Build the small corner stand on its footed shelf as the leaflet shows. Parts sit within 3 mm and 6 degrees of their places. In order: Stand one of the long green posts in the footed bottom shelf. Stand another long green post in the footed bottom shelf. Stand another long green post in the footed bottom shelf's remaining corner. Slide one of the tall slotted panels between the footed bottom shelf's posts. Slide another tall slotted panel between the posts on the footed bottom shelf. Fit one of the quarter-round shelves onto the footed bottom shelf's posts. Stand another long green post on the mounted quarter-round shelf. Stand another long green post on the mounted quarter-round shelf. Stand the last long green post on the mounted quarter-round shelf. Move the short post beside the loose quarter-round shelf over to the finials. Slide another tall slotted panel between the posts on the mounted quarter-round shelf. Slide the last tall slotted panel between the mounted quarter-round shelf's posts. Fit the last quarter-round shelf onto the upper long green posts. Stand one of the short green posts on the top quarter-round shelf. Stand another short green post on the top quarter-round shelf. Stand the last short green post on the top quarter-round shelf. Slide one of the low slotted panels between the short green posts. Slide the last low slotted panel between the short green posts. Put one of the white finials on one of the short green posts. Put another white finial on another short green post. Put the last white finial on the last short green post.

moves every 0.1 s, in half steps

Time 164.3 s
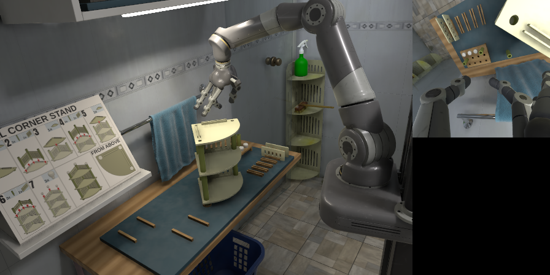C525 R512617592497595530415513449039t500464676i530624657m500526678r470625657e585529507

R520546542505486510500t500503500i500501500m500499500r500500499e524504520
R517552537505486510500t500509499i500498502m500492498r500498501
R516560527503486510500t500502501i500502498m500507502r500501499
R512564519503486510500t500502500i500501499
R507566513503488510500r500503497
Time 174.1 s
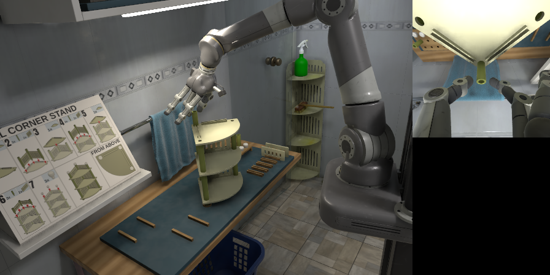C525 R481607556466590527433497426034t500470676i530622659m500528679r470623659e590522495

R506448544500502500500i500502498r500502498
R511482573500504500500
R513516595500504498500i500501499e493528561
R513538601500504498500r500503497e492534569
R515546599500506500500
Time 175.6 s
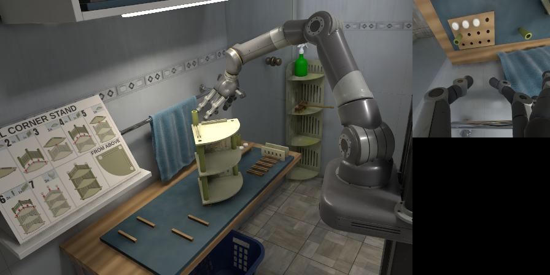C525 R507633618471590532424499435034t500470676i530624657m500528679r470622659e595543530

R570566546500506500500
R564574540500506498500
R551586534
R538592525502504500500r500504496
R526584516
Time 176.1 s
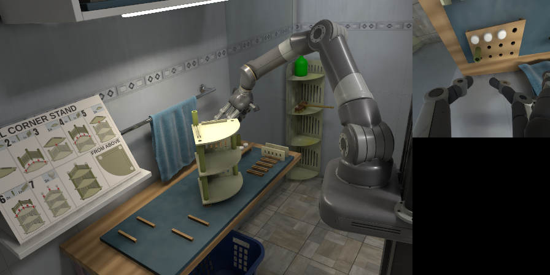C525 R525656630474591533421499439034t500470676i530624657m500528679r470622659e600551538

R513568507
R504538502
hold
hold
hold
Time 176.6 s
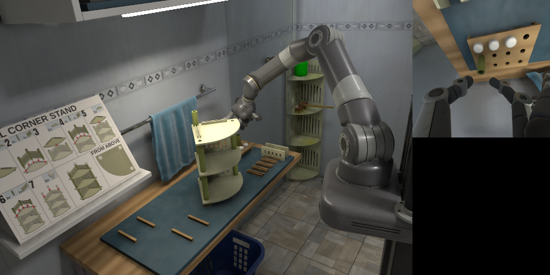C525 R527665631474590534421500439034t500470676i530624657m500528679r470622659e599554541

R500518500
R500534500t500505500m500495500r500503498
R498536500t500503499i500499501m500495498r500502498
R498528498500500498500t500503500i500501500m500496500r500502498
R500526498t500503499i500500501m500496499r500501499
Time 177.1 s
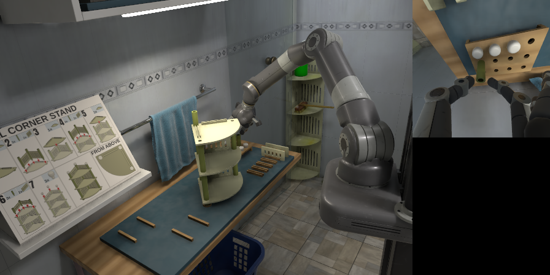C525 R527672631474591533421500439027t500473676i530624657m500524678r470624658e598557543

R500524500t500505499i500495504m500493498r500496503
R502516500t500501500i500499501m500498500r500501500
Ri500502498m500502501
Ri500505496
Rt500503501i500504496m500497501
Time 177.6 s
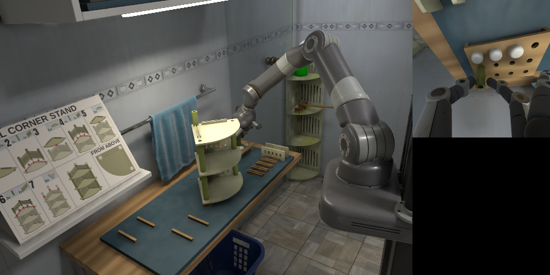C525 R527676631475591534421500439023t500475675i530622659m500522678r470624657e597559544

Rt500504500
Rt500505500m500495500
Rt500505500i500501499m500494500
Rt500502499i500499501m500495498r500500501
Rt500504498i500494505m500490496r500495504
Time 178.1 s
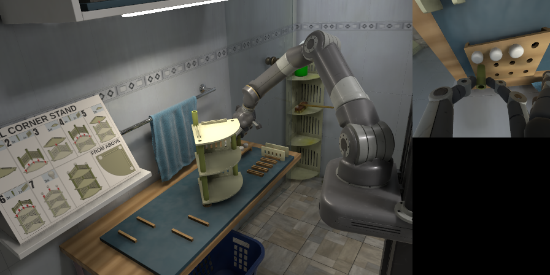C525 R527676631475591534421500439017t500479676i530625657m500519679r470625657e597559544

R500498500t500507497i500493506m500487494r500493506
R500486500i500492506r500489509
R500472500t500508497i500492506r500493505
R500466500i500492506m500489496r500495503
R500466500i500492505r500498501
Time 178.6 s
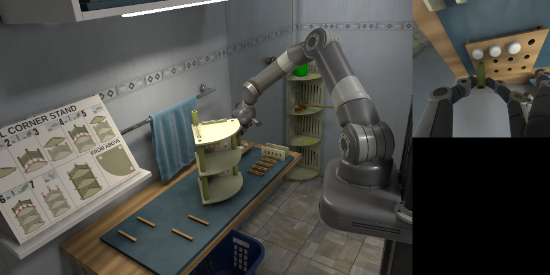C525 R527671631475591534421501439015t500478676i530613666m500517678r470608671e598557542

R500478500i500492505r500501499
Ri500492505r500503498
Ri500492505
Ri500492505
R500494500i500492504
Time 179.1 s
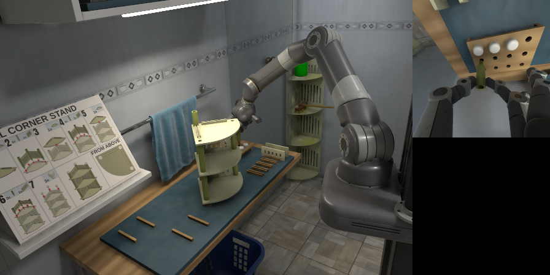C525 R527668631475591534421500439015t500479676i530603672m500517678r470604673e598555541

R500470500
R500440498t500507498m500490497
R499416488i500497501
R496406480t500506498m500491497
R495404470e519456460
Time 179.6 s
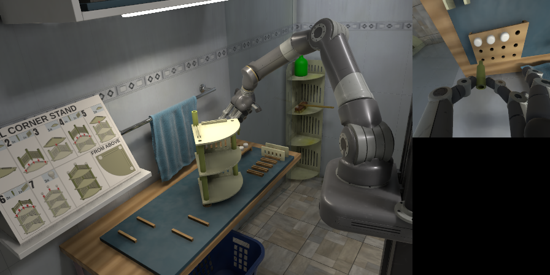C525 R527654629475591534421501439016t500479676i530595676m500518678r470604673e600547535

R494408460498500502500e518454456
R495416448e511450447
R490422437e509448441
R489430427e506450435
R489436421
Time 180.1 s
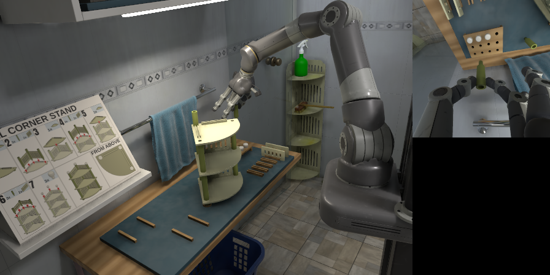C525 R525631616473590534421500439016t500479676i530594676m500518678r470604673e604533520

R489444417
R490448415498500500500
R488450413
R488448413
R488448413498500500500
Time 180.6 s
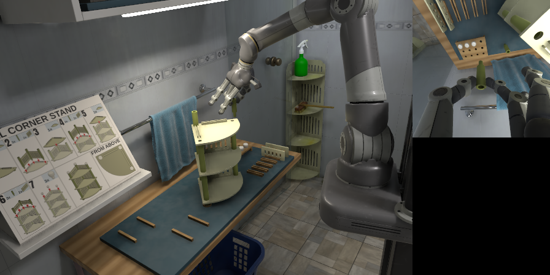C525 R521614590473590534421499439016t500479676i530594676m500518678r470604673e604522497

R488450413
R488450411
R488452413498500500500
R489462419
R490474429
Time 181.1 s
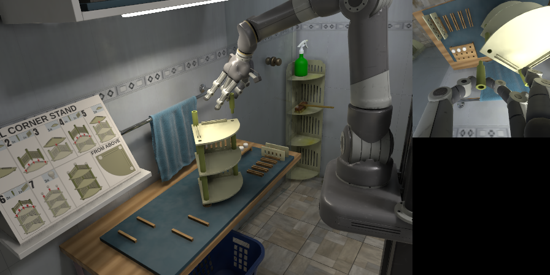C525 R518601567473590534420499439016t500479676i530594676m500518678r470604673e599516470

R494490456
R498500482
R500504498
hold
hold
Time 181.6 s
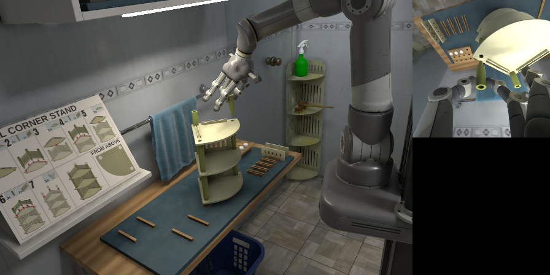C525 R517600561473590533421498439016t500479676i530594676m500518678r470604673e598516464

hold
hold
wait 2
R500506498
R500514498
R500520500
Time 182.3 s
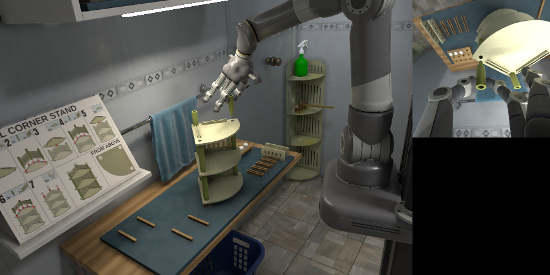C525 R517602560473590533420498439016t500479676i530594676m500518678r470604673e598516464

R500526500
R500526500
R500522500
R502522500
R500520500
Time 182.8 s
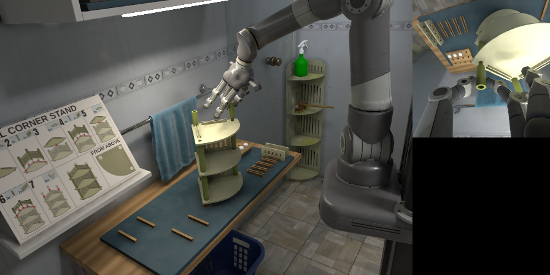C525 R517608560473590533421498439016t500479676i530594676m500518678r470604673e599516467

R500512500
R500506500
hold
hold
hold
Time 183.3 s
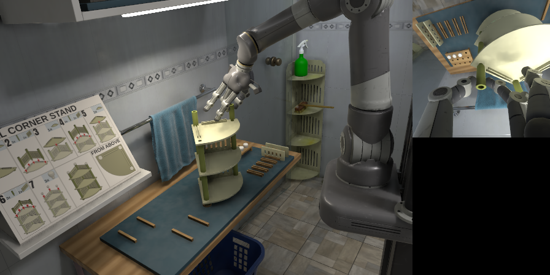C525 R517610560473590533421498439016t500479676i530594676m500518678r470604673e599516468

R500510500
R500516500t500504499m500493498r500503498
R500514500t500501499m500498499r500501499
Rt500499500m500501500r500501500
Rt500498500m500502500
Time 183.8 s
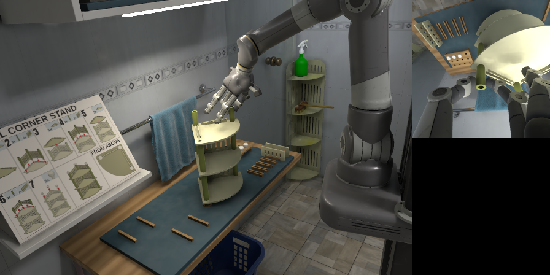C525 R517613560473590533421498439018t500478676i530594676m500519678r470603673e599516470

R500502500t500497500m500503500r500502499
Rt500496500m500504500
Rt500492500i500514493m500508500r500510493
Rt500495500i500517491r500510493
Ri500517490r500515488
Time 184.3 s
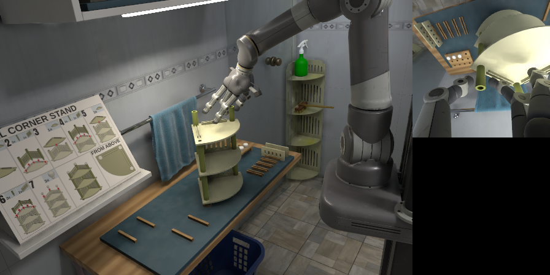C525 R517613560473590533421498439033t500471676i530607670m500527679r470613667e599516470

R500496500i500516489r500510492
R500476500i500513490r500510492
R500456502i500511492
R498450520500508500500i500506495
R494458545498518500500r500501499
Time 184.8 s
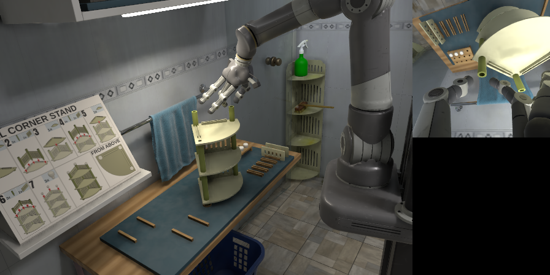C525 R517605562473590534419498441034t500471676i530624658m500528679r470624657e599516468

R491476557498526498500i500501499
R491490555498532498500e512512587
R490496545498536498500e505514582
R494496541498538498500
R491498535498538498500
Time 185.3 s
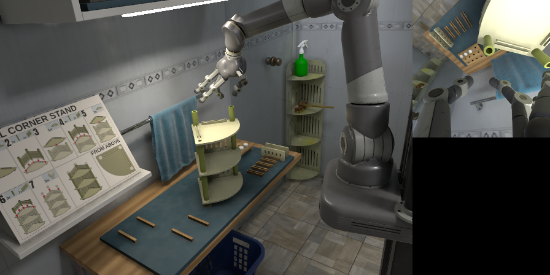C525 R515601577487592537404498472034t500471676i530625657m500528679r470624657e600519489

R493500533498538498500
R493502533498536498500
R495504535498536500500
R495506533498536500500
R495510531498536500500
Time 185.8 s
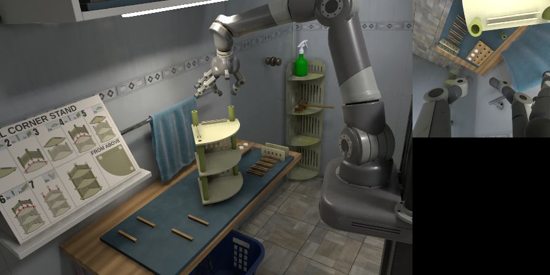C525 R514602586501593537400498507034t500471676i530625657m500528679r470624657e593524502

R497516530498536500500
R499522528496536500500
R498524524496536500500
R500528520498536500500
R499530514498536500500
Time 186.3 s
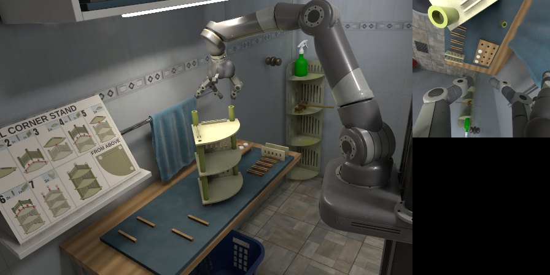C525 R514608592512594532408499538034t500471676i530625657m500528679r470624657e585531512

R501532512498536500500
R503532510498536502500e480524528
R503534508498536502500
R504534504498536502500
R502534502496536502500
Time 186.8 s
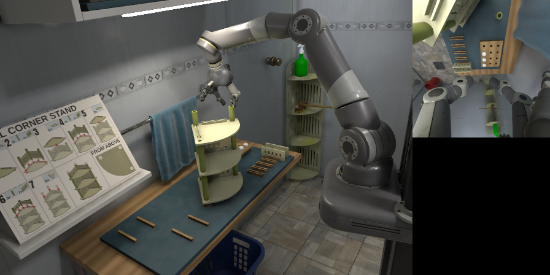C525 R515617594520595524427499568034t500471676i530625657m500528679r470624657e579538519

R504532502496536502500
R504534500498536502500
R504534498498536502500
R504534496498536504500
R504532498498536504500
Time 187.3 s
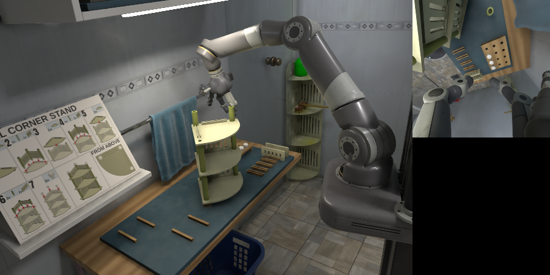C525 R516627594524596512458499591034t500471676i530625657m500528679r470624657e574543523

R506532497498536502500
R506534495498536504500e500516518
R506534495498536504500e504516518
R508532497500536504500e501514516
R504532496500536504500
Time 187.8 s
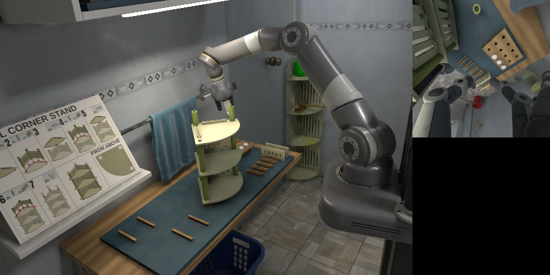C525 R517637593524597503492499600034t500471676i530625657m500528679r470624657e574547528

R501534494498536504500
R502534496498536504500
R502534496500536504500
R499534494500536504500
R497532494500536504500
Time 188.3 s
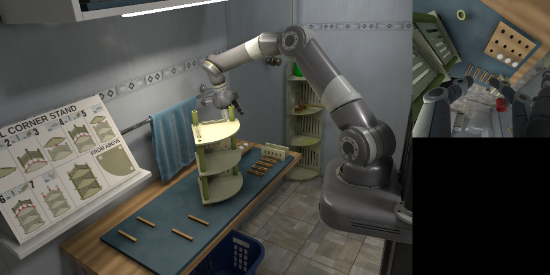C525 R517646591520598495527500596034t500471676i530625657m500528679r470624657e573551531

R496532496500536504500
R491532495502536504500
R489532493502536504500
R485530493502536504500e501512512
R483528493502536504500
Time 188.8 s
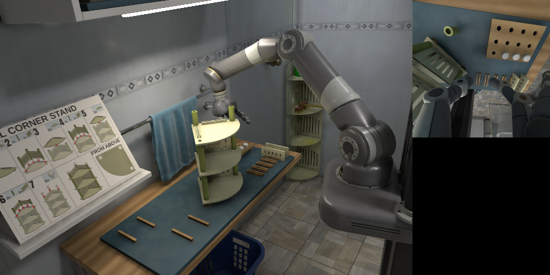C525 R514655589515598490559499581034t500471676i530625657m500528679r470624657e573554533

R482526496502536504500
R479524492502536504500
R475520494502536502500
R473518494502536502500
R471516493502536504500
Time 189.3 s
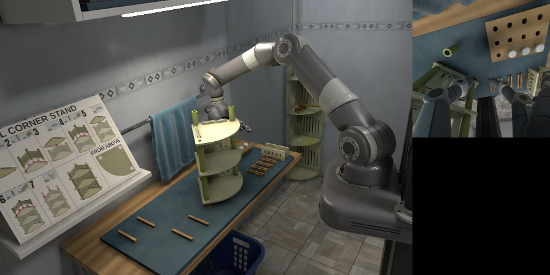C525 R507661588509599488583499556034t500471676i530625657m500528679r470624657e570557534

R471516493504536504500
R471512495504536502500
R467510493502536502500
R465508495504536502500e490508501
R465508495504536502500e490506499
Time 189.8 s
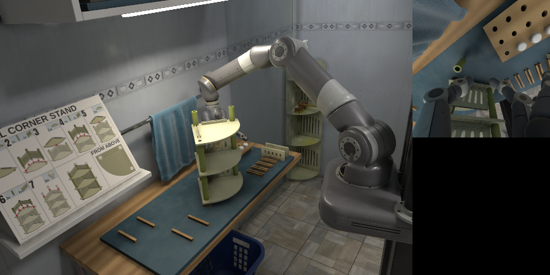C525 R499664586503599489597499523034t500471676i530625657m500528679r470624657e566559534

R459506494504536502500
R451506490504536502500
R445506491504530502500
R443506493502522502500
R463504495
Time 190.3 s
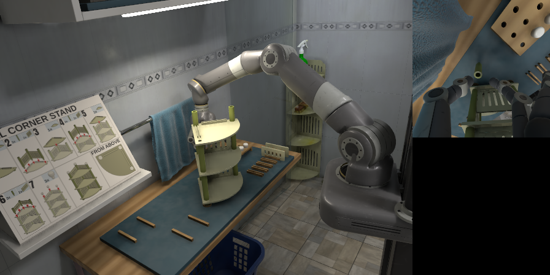C525 R485666584500600491600500496034t500471676i530625657m500528679r470624657e558563532

R486502497
hold
hold
R500518500500502500500
R500532500t500504500m500495499
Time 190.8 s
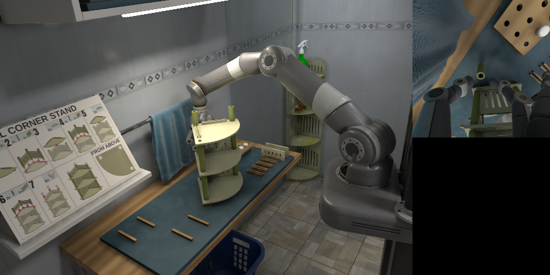C525 R484667584500600491600500495034t500471676i530625657m500528679r470624657e557564532

R500536500t500502500i500499501r500499501
R500530500t500505499i500495505m500491498r500496504
R500526500t500501500i500501500m500499500r500500499
R500524500t500504499i500499501m500496499r500499500
R500514500t500501501i500502498m500502501r500503497
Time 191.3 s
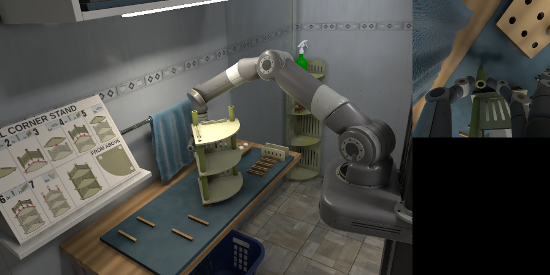C525 R484676584500600491600500495023t500475675i530623659m500521677r470619662e555568533

R500504500t500502500m500497500r500504497
Rt500499501i500503497m500502501
Rt500503500i500503497m500497500r500504496
Rt500505500m500496500
hold
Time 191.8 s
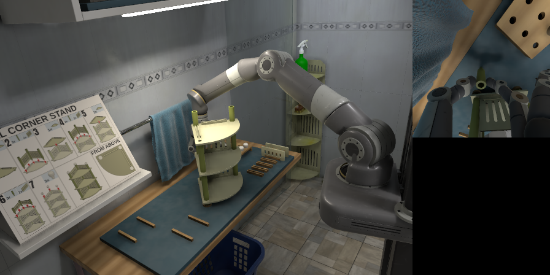C525 R484676584500600491600500495019t500477676i530621660m500520678r470624657e555568534

Rt500501500m500499500
Rt500502499i500502498m500495498r500498502
Rt500505498i500498501m500490496r500493506
R502498500t500507497i500494505m500488495
R502486500i500493506m500489496r500492506
R500472500t500507497i500494504r500492506
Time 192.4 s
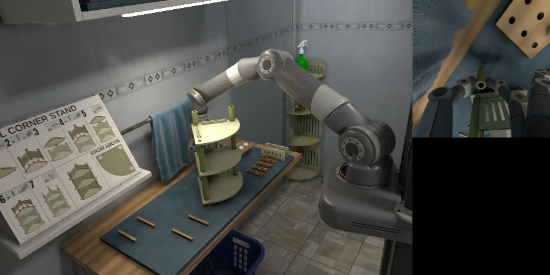C525 R484675584500600491600500495017t500478675i530614666m500519677r470618663e556568533

R500464500t500507498i500495503r500492506e510486497
R500468500i500495503r500492505
R500480500500500500500i500493504m500489496r500492505
Ri500492505r500492505
Ri500493504r500492505
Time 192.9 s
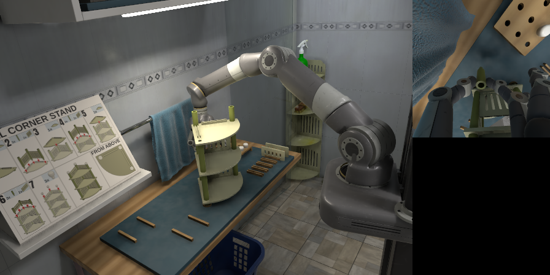C525 R484669584499600491600500495017t500478676i530605672m500519677r470606671e557565532

Ri500495503r500492505
R500494500
R500468500t500506498i500498501m500490497r500497501
R500436500m500491497
R500410500
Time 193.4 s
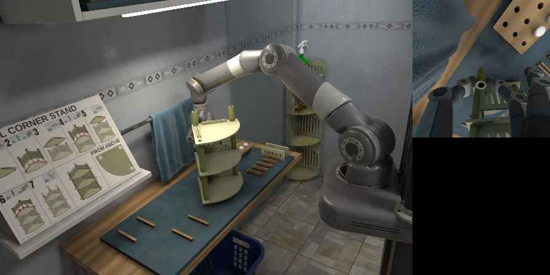C525 R484662584499600491600500495017t500478676i530599675m500519677r470597675e558562531

R500398500i500499500r500497501
R500394500t500505498
R502394500i500498500e507480485
R500394498i500497501e505484488
R502394498i500497501e499486486
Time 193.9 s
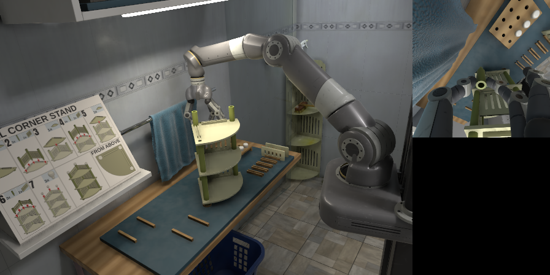C525 R484636584499600492600500495017t500478675i530597675m500519677r470595676e560554526

R503396488e498484482
R506400477
R515406461
R521418442500496498500
R526438427500486498500
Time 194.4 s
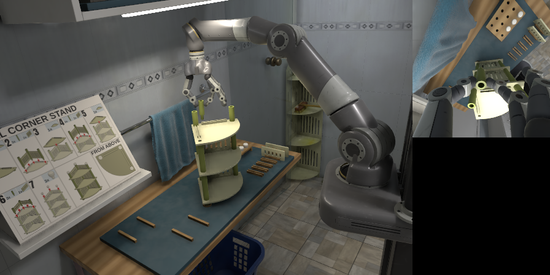C525 R487606576499600492600500496017t500478675i530595676m500519677r470595676e563544517

R527458421498474500500
R526476427498468500500
R522486436500464498500
R521494440500462498500
R521496440498464498500
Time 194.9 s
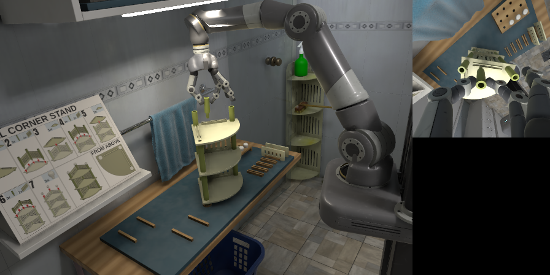C525 R494600556502600493597500526017t500478675i530595676m500519677r470595676e573531504

R521496442498464498500
R521496442500464498500
R519496440500464498500
R521494440498464498500
R521496440498464498500
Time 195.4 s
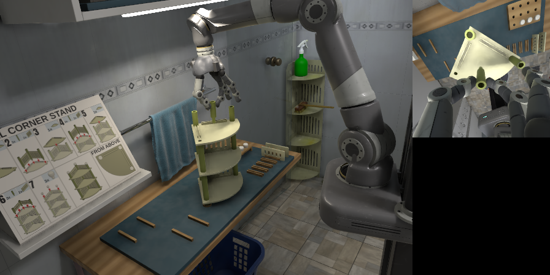C525 R499599542505600493584499554017t500478675i530595676m500519677r470595676e580524494

R521496442500464500500
R521496440500464500500
R521494440500464498500
R519496442500464498500
R517496442498464498500
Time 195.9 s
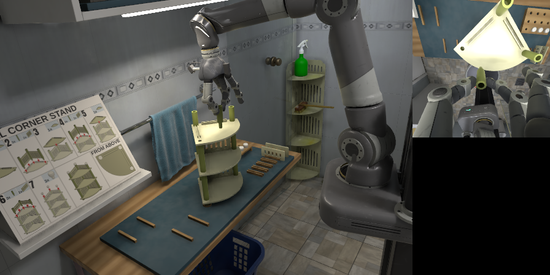C525 R504598525507600496560499580017t500478675i530595676m500519677r470595676e588519482

R517496440498464500500
R511496441500464500500
R495498444500464498500
R476502456500464498500
R459506486500464498500
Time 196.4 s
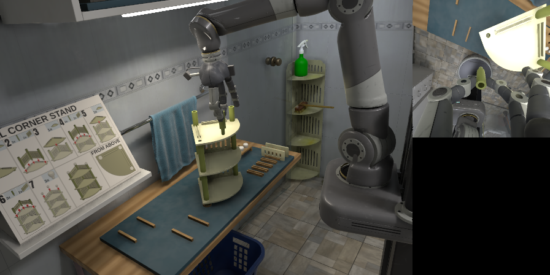C525 R505597509509600499525499597017t500478675i530595676m500519677r470595676e591517475

R449506511498464500500e464514549
R444508529498466500500e459520558
R445508539500466500500e455524556
R441506541500470500500
R441506541500478502500
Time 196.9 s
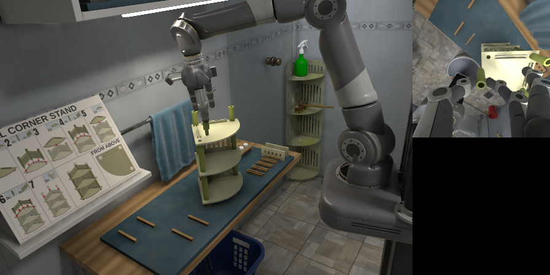C525 R490599516510599501493499600017t500478675i530595676m500519677r470595676e578523490

R461506532500488502500
R483502514
hold
hold
hold
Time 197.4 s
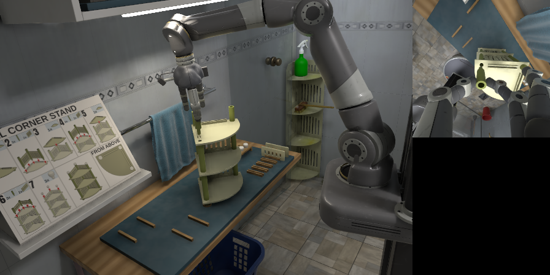C525 R484600520509600502487499599017t500478675i530595676m500519677r470595676e574526494

hold
R500500500
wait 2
R500506502
R500514502
R500522502
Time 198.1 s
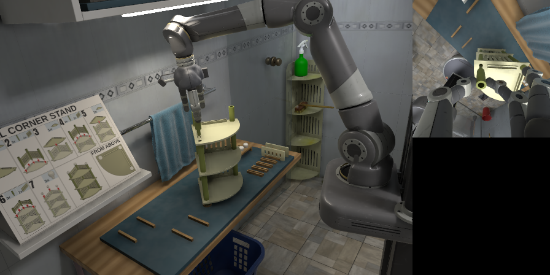C525 R484601521509600502487499599017t500478675i530595676m500519677r470595676e573526494

R500526500
R500526500
R500522500
R502520500
R502518500
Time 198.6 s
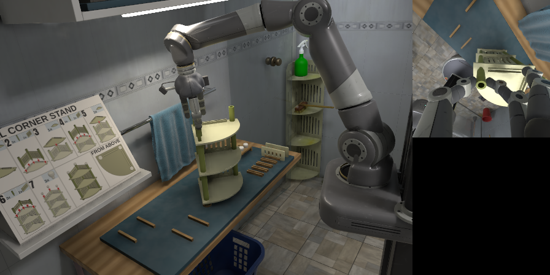C525 R484607521509600502488499599017t500478675i530595676m500519677r470595676e573527495

R500512500
R500508500
hold
hold
hold
